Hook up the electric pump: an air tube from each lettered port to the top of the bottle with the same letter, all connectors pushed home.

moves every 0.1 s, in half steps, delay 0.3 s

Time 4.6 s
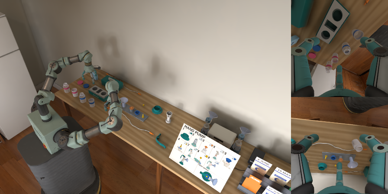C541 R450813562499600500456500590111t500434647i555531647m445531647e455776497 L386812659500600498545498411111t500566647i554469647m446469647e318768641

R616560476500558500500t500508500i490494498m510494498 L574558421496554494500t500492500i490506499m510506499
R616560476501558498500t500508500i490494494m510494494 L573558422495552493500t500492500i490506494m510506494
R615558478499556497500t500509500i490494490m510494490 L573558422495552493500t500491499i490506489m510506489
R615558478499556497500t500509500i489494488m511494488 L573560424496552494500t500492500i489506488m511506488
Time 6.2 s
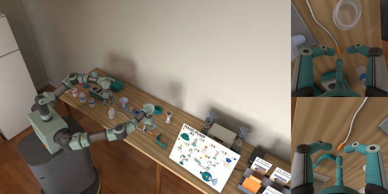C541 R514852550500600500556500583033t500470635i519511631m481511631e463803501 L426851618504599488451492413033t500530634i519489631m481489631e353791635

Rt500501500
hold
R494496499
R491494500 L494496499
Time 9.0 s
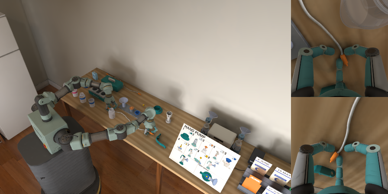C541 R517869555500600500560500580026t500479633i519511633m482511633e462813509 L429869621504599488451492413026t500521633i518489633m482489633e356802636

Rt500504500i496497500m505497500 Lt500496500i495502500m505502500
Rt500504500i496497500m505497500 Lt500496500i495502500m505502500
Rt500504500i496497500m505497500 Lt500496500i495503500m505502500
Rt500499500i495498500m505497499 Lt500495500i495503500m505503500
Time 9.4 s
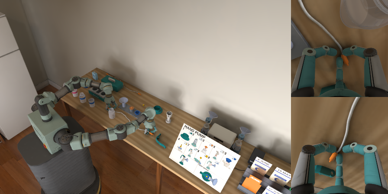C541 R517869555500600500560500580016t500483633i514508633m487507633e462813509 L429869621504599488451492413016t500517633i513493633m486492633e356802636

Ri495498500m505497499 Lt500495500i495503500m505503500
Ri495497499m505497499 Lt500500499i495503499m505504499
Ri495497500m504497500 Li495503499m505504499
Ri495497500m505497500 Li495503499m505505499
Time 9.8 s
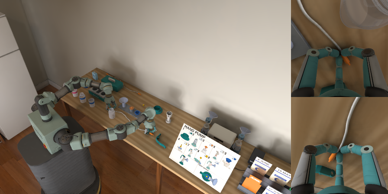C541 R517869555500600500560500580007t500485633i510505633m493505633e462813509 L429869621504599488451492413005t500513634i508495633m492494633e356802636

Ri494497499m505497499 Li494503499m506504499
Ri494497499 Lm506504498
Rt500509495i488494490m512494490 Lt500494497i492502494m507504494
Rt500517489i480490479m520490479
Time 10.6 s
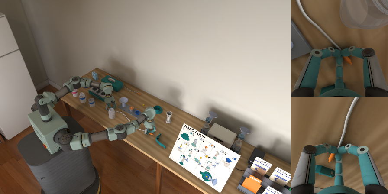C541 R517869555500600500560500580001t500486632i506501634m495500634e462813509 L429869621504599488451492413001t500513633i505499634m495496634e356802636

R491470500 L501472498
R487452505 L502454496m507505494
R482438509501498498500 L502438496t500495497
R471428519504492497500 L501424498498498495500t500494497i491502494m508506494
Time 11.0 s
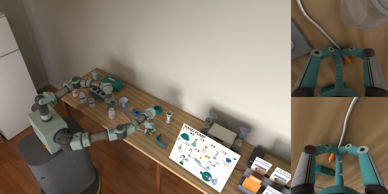C541 R517868555500600500560500580000t500486632i506502634m495501634e462812509 L429868621504599488451492413001t500513633i505499634m495496634e356802636

R459422529504484495500 L501414503497498488500t500494496i491503493m509506493
R439418544508472493500 L492406512497494479500t500493496i490503493m510506492
R423418558511460487500 L481402522494492471500t500493495i489504492m510507491
R411418568512452484500 L471402533494490466500t500492495i488504491m511507491
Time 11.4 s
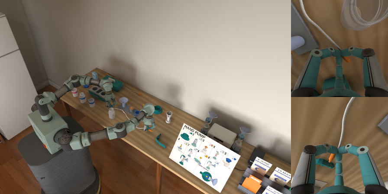C541 R514859557501600501558499581000t500486632i506502634m495501634e462807508 L430858621505599488451492413001t500513633i505499634m495496634e356797635

R410422572511448481500 L466406539492490461500i488505490m512508490
R409426573511448481500 L465410541492490461500t500491494i487505490m512508489e407504550
R411428572511446478500 L466414543491488460500i486506489m513509489
R409430573509446478500 L468416547491488460500t500490493i486506488m513509488
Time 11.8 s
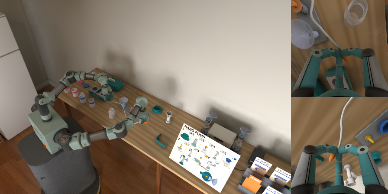C541 R502845567507599507538490592000t500486632i506502634m495501634e462801503 L428842624522597486454497411000t500513633i505499634m495496634e346791640

R411430572508446475500 L472418553491490460500i485506488m514509488
R410432572508448475500 L473418556492490458500t500489492i484507487m515509487
R411430572506448474500 L476418559491490460500t500488492i484507486m515510486
R410430572506448474500 L477418560491490460500i483507485m516510485
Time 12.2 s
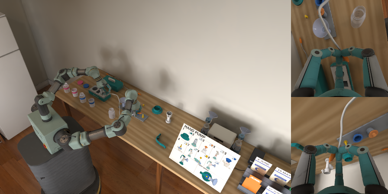C541 R488834580516597516506482598000t500486632i506502634m495501634e461796504 L423828632545588483460503408000t500513633i505500634m495496634e330791648

R411428572505448471500 L479418561491490460500t500487491i482508485
R412430571503448470500 L479420561491490460500i481508484m517511484
R412430571502450468500 L481420562489490459500t500486490i481509483m518511483
R412430571501450467500 L481420562489492459500
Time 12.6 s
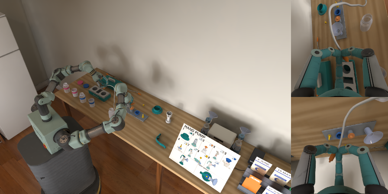C541 R474822593525593526474481595000t500486632i506502634m495501634e458790509 L420814642565574482466506406000t500512633i505499634m495496634e317794653

R413432569501452467500 L481422562489492459500
R424440561499458470500 L484430552491494464500t500486489i480509482m518512482
R436450549499466475500 L486442542493494470500t500485489m519512482
R454462535499474479500 L490456529493496477500t500486489i480509483m518511483
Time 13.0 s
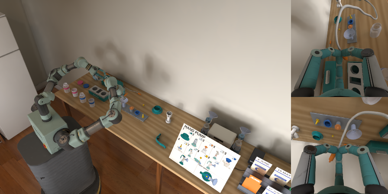C541 R459811605533588535444488582000t500486632i506502634m495501634e453782517 L418800653581556482473507404000t500512634i505500634m496496634e308798655

R468470524501482485500 L493466519495496482500
R482482514500490491500 L496478509
hold
hold
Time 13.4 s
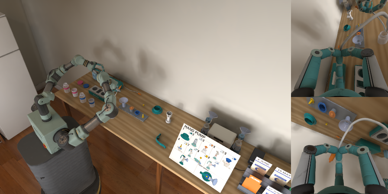C541 R449803614538583541428498569000t500486632i506502634m495501634e446775525 L416791661590540482478507403000t500512634i505500634m496497634e304802656

hold
hold
hold
R500498496 L501498494
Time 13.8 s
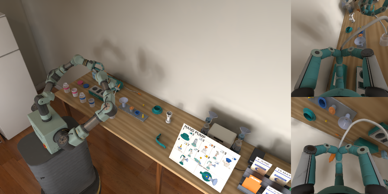C541 R448801616539582542426500567000t500486632i506502634m495501634e444774527 L416789662591537482479507403000t500512634i505500634m496497634e303803657

R502498492 L502498492
R504498493
L502496492
hold
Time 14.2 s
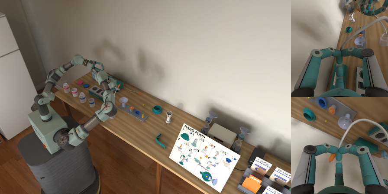C541 R447801616539582542426500567000t500486632i506502634m495501634e444774527 L416789662591537483479507403000t500512634i505500634m496497634e303803657

L500496496
hold
hold
B500499500
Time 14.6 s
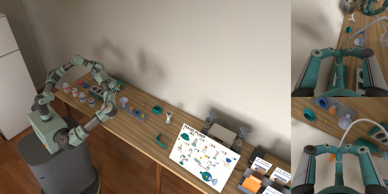C541 R448801616539582542426500567000t500486632i506502634m495501634e445774526 L416789661591537483479507403000t500512634i505500634m496497634e303803657

B500498500
B501496500
B501494500
B501492500
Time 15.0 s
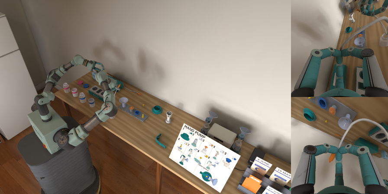C541 R448801616539582542426500567000t500486632i506502634m495501634e445774526 L416789661591537482479507403000t500512634i505500634m496497634e303803657

B501491500
B502491501
B502490501
B502489501
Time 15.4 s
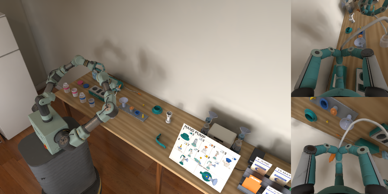C541 R450801614539582542426500567000t500486632i506502634m495501634e446774525 L418789660591537482479507403000t500512634i505500634m496497634e305803655

B502489500
B502489500
B502489500
B502490500
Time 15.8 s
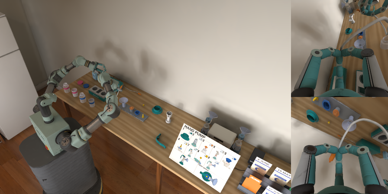C541 R453801612539582542426500567000t500486632i506502634m495501634e450774523 L421789657591537483479507403000t500512634i505500634m496497634e308803653

B502491500
B501492500
B501493500
B501495500
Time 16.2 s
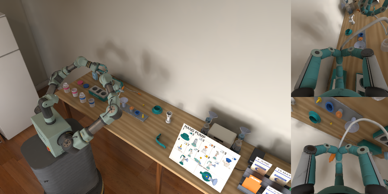C541 R457801609538582543426500567000t500486632i506502634m495501634e453774520 L425789655591537483479507403000t500512634i505500634m496497634e311803650

B501497500
hold
B500499500
B500498500
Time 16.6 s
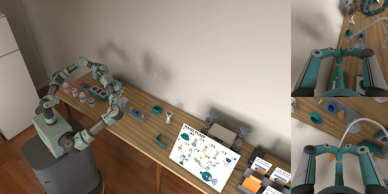C541 R459801608538582543426500567000t500486632i506502634m495501634e455774518 L427789653591537483479507403000t500512634i505500634m496497634e314803649

B500496500
B501495501
B501493501
B502492500
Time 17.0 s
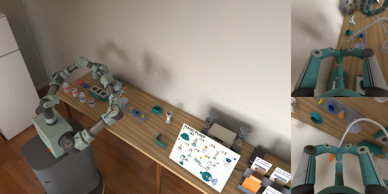C541 R459801608539582542426500567000t500486632i506502634m495501634e456774518 L427789653591537483479507403000t500512634i505500634m496497634e314803648

B501491500
B502490500
B502489501
B502489500
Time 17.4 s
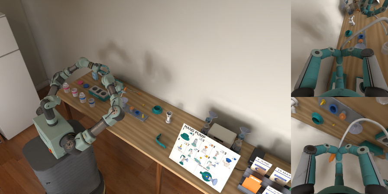C541 R461801606538582542426500567000t500486632i506502634m495501634e458774516 L429789651591537483479507403000t500512634i505500634m496497634e316803647

B502489500
B502489500
B502490501
B501491500
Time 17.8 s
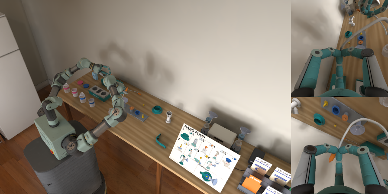C541 R465801603538582543426500567000t500486632i506502634m495501634e461774514 L433789649591537483479507402000t500512634i505500634m496497634e319803644

B501492500
B501492500
B501494501
B501495500
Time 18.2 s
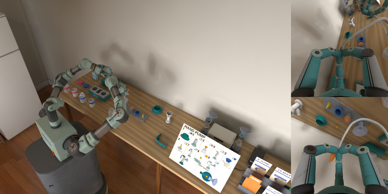C541 R468801601538582543426500567000t500486632i506502634m495501634e465774512 L436789646591537483479507402000t500512634i505500634m496497634e322803642

hold
hold
B500499500
B500497500
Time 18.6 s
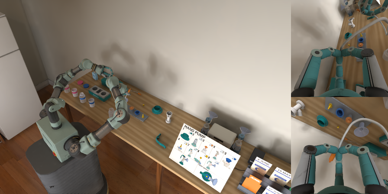C541 R470801600538582543426500567000t500486632i506502634m495501634e467774510 L437789645591537483479507402000t500512634i505500634m496497634e324803640

B501496500
B501494500
B502493500
B501491501
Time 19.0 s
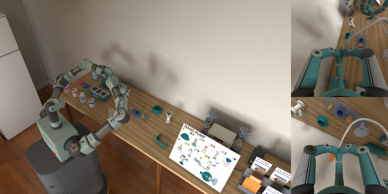C541 R470801600538582542426500567000t500486632i506502634m495501634e467774510 L438789645591537483479507402000t500512634i505500634m496497634e325803640

B502490501
B502489501
B502489500
B501489500
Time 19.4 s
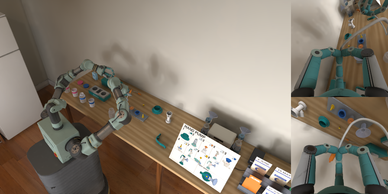C541 R473801598538582543426500567000t500486632i506502634m495501634e470774508 L440789643591537483479507402000t500512634i505500634m496497634e327803638

B502489500
B502490500
B502490500
B501491500
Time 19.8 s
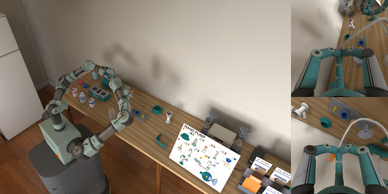C541 R476801595538582543426500567000t500486632i506502634m495501634e473774506 L444789640591537483479507402000t500512634i505500634m496497634e330803635

B501492501
B501494500
B501495500
B501497500
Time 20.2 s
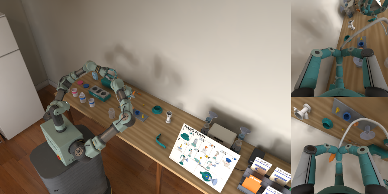C541 R479801593538582543426500567000t500486632i506502634m495501634e476774504 L447789638591537483479507402000t500512634i505500634m496497634e334803633

hold
B500499500
B500498500
B501496500
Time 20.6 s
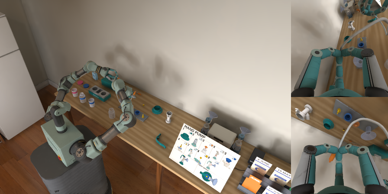C541 R481801592538582543425500567000t500486632i506502634m495501634e478774502 L448789637591537483479507402000t500512634i505500634m496497634e335803632

B501494500
B501493500
B501492500
B502491500
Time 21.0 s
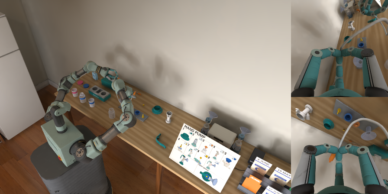C541 R481801592538582543426500567000t500486632i506502634m495501634e479774502 L449789637591537483479507402000t500512634i505500634m496497634e336803631

B502490501
B502489501
B502489501
B502489500
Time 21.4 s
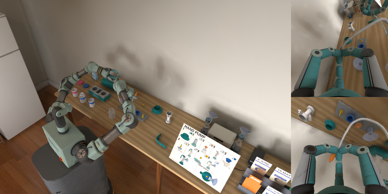C541 R484801589538582543425500567000t500486632i506502634m495501634e481774500 L452789635591537483479507402000t500512634i505500634m496497634e339803629

B502489500
B502490500
B501491500
B501492500
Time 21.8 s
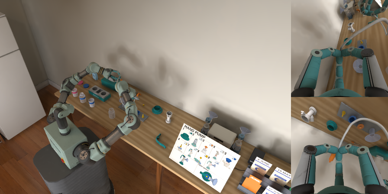C541 R488801587538582543425500567000t500486632i506502634m495501634e485774498 L455789632591537483480507402000t500512634i505500634m496497634e342803627

B501493500
B501494500
B501496500
R499498497
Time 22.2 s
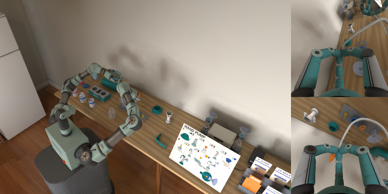C541 R490801585538582543425500567000t500486632i506502634m495501634e488774495 L458789630591537483480507402000t500512634i505500634m496497634e345803625

B500499500
B500498500
B500497500
B501495501
